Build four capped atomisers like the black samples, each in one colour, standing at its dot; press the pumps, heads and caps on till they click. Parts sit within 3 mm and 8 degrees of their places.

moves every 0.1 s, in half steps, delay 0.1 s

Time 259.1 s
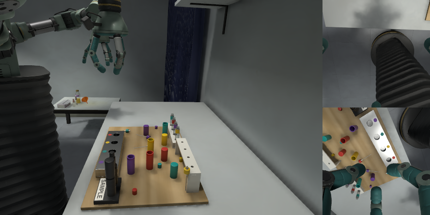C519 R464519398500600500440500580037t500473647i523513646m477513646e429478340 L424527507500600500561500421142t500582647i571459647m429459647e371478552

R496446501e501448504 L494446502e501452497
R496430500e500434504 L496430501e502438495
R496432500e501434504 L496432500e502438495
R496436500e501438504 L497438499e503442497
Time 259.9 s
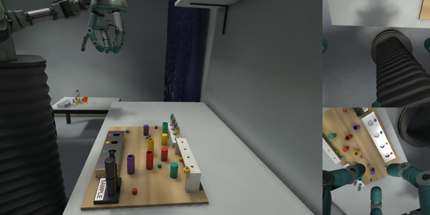C519 R464504399500600500439500580037t500473647i523513646m477513646e428462340 L424511507500600500561500421142t500582647i571459647m429459647e370462552

hold
hold
hold
hold
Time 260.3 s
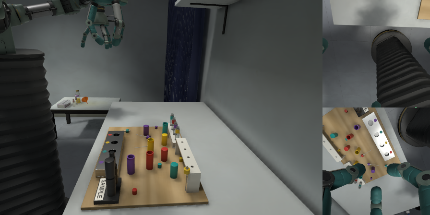C519 R464500399500600500439500580037t500473647i523513646m477513646e429458340 L424508507500600500561500421142t500582647i571459647m429459647e371458552

hold
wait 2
R498498501 L496496500
R500500500502496499500
R503504501504494499500
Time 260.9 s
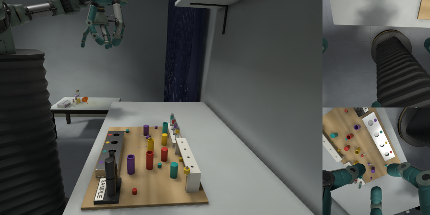C519 R464500399500600500439500580037t500473647i523513646m477513646e429458340 L424508507500600500561500421142t500582647i571459647m429459647e370458552

R507508502506490498500
R510512505506488498500
R515516505507484497500e504508500
R517520506509480496500e502506499
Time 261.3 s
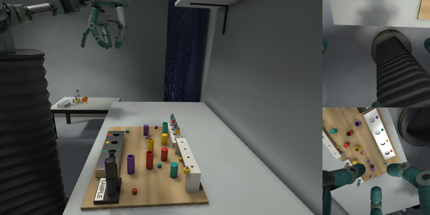C519 R466502399500600503436498576037t500473647i523513646m477513646e429460340 L424508507500600500561500421142t500582647i571459647m429459647e371458552

R521522509511478496500
R523528510513474495500
R528532513515472494500e505526496
R531536514519468493500e505530496
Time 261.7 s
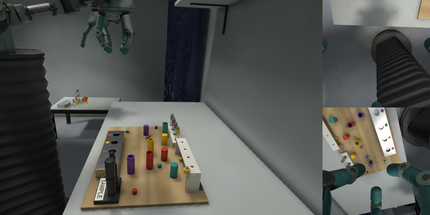C519 R469506401502600509427495568037t500473647i523513646m477513646e429462339 L424508507500600500561500421142t500582647i571459647m429459647e371458552

R534540517520466490500e505530496
R536544521521464488500e505534496
R537546524523462487500e507540497
R535550530525462486500e508540499
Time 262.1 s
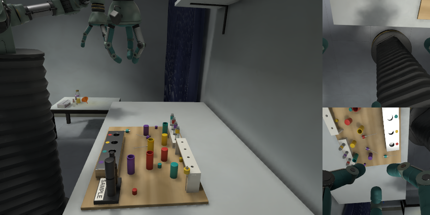C519 R475512404504598519415493553037t500473647i523513646m477513646e430467338 L424508507500600500561500421142t500582647i571459647m429459647e371458552

R526550539531464490500e508544499
R510546554537470496500e509544501
R490536568546478508500e510546503
R473524575550488517500e507542502
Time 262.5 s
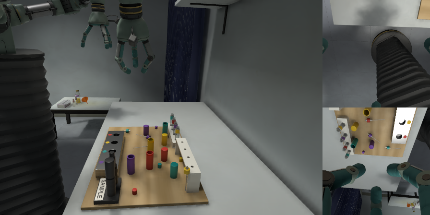C519 R480520411503593536407489535037t500473647i523513646m477513646e431474338 L424508507500600500561500421142t500582647i571459647m429459647e370458552

R462512579550496526500e506542504
R460500580552502529500e505542502
R462492579553506533500e505546502
R467484577556508534500e504546500
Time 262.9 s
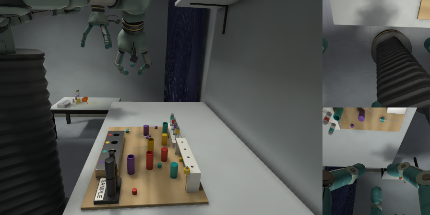C519 R475522424490580559409469526037t500473647i523513646m477513646e432480338 L424508507500600500561500421142t500582647i571459647m429459647e370458552

R474476572557512538500e503548503
R481470569558518540500
R493466565559522542500
R504462561557526542500e503558507
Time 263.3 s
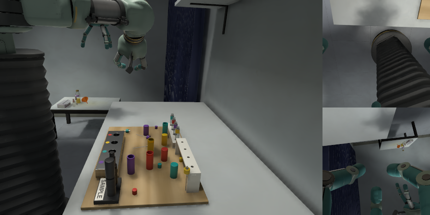C519 R472519436481556581418445519037t500473647i523513646m477513646e433486339 L424508507500600500561500421142t500582647i571459647m429459647e371458552

R516462554558530544500e500558506
R530464544555536548500e501552508
R541470536552540553500e499558509
R555478526549542556500e497562510
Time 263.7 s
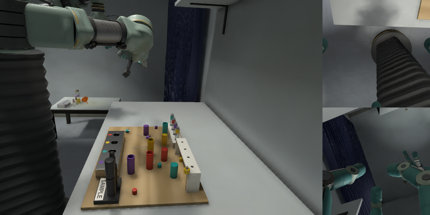C519 R475512445486525596436424511037t500473647i523513646m477513646e433493339 L424508507500600500561500421142t500582647i571459647m429459647e370458552

R566488515546546559500e495564510
R576504507543548563500e496560512
R581522499538550567500e494560513
R584540491535552568500e494558513
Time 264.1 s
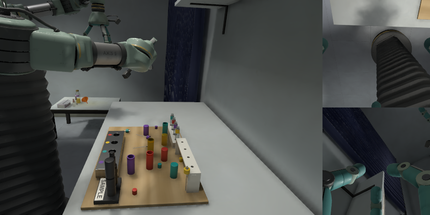C519 R487510448506500600465406502037t500473647i523513646m477513646e432502340 L424508507500600500561500421142t500582647i571459647m429459647e370458552

R584554485530552574500e492560514
R582558484533550580500e489566517
R573548485541544589500e486574520
R561532485552540598500e480584525
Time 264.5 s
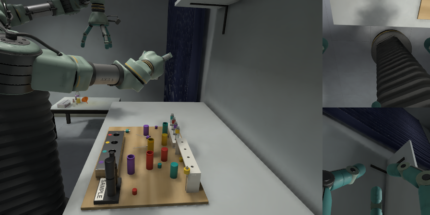C519 R501518446534490593502401488037t500473647i523513646m477513646e431510342 L424508507500600500561500421142t500582647i571459647m429459647e370458552

R550524485562534605500
R537526486567528607500
R527534486570522610500
R513544489570516610500
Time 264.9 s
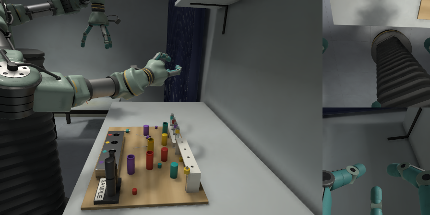C519 R510523443557487581547424455037t500473647i523513646m477513646e427523345 L424508507500600500561500421142t500582647i571459647m429459647e370458552

R503548490569510608500
R492552497555506599500e463574533
R487556516516498569500e484550532
R483558534465486526500e511522530
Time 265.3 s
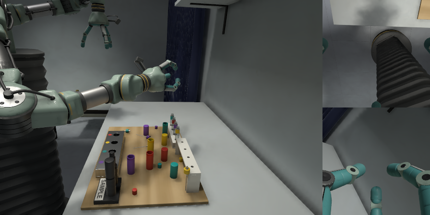C519 R512531442567495574572478434037t500473647i523513646m477513646e421536350 L424508507500600500561500421142t500582647i571459647m429459647e371458552

R480558548424472486500e535492525
R479556546402460462500e549474522
R478554536397452449500e554464518
R473550523398444445500e553458514
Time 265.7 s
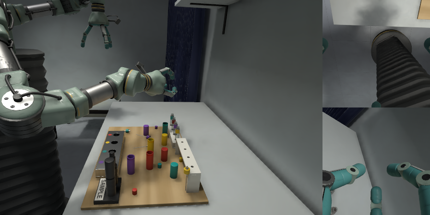C519 R509541448557521579578457455037t500473647i523513646m477513646e423538354 L424508507500600500561500421142t500582647i571459647m429459647e371458552

R469546510402438445500e550458513
R468538500406432446500e546458514
R468534489411428446500e544458513
R469530480416424449500e539458513
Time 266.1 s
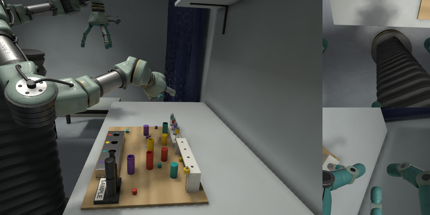C519 R505550450542548577566426511037t500473647i523513646m477513646e430532355 L424508507500600500561500421142t500582647i571459647m429459647e371458552

R469526469421420451500e537458512
R469520463426418453500e534460511
R470514456430416458500e531462509
R472510449436414460500e530462510
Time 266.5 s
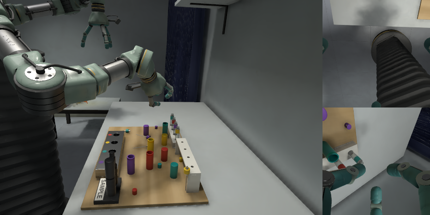C519 R500555446527570566531429563037t500473647i523513646m477513646e435525356 L424508507500600500561500421142t500582647i571459647m429459647e371458552

R474504444440414465500e527464509
R477500440445414468500
R479496440449416472500
R480492437452418475500
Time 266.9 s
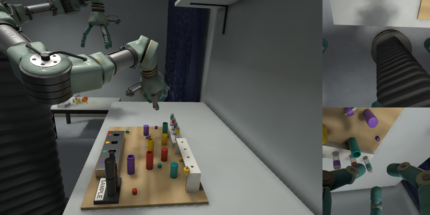C519 R496557437515585550484452586037t500473647i523513646m477513646e439519356 L424508507500600500561500421142t500582647i571459647m429459647e371458552

R485488437457420478500
R486484437461422481500
R487484439464424484500
R490480440465428486500
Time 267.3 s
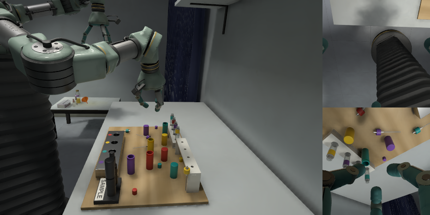C519 R494555427508594535444475579037t500473647i523513646m477513646e442513356 L424508507500600500561500421142t500582647i571459647m429459647e371458552

R490480442468430489500
R491480443471434492500
R495478446474440493500
R496480450476444494500
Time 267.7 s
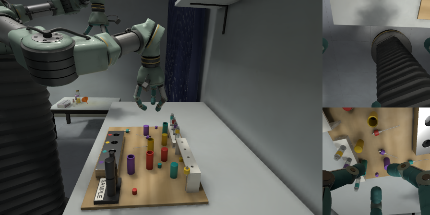C519 R493553417503598520418491556037t500473647i523513646m477513646e443509355 L424508507500600500561500421142t500582647i571459647m429459647e371458552

R495480455477450496500
R497480458480454499500
R496480463482458498500
R498482467485462499500
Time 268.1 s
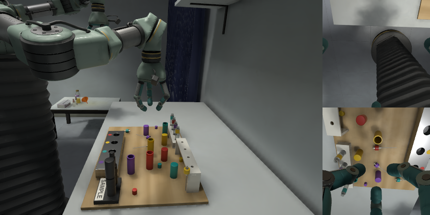C519 R493551410501600509405498532037t500473647i523513646m477513646e444506355 L424508507500600500561500421142t500582647i571459647m429459647e370458552

R497484469487468499500
R497486475489472500500
R497486480491478499500
R497490486494484500500
